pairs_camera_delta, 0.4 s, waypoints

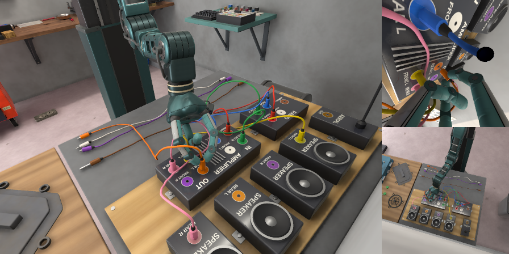R 20 68 481, 28 93 -22, 21 -29 -93, 21, tips 0 30 106, 12 7 151, -11 6 151. Base. Camera 436, -8 -79 -61

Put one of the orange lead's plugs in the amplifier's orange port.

position x=+1 y=+0 z=+4 rotation rx=-0.1 ry=+0.1 rz=-0.1 grip=-15 thumb thumb_x=+0 thumb_y=+0 thumb_z=+1 index index_x=-14 index_y=-7 index_z=-8 middle middle_x=+14 middle_y=-7 middle_z=-8 | base forward=+0 left=+0 turn_left=+0.0
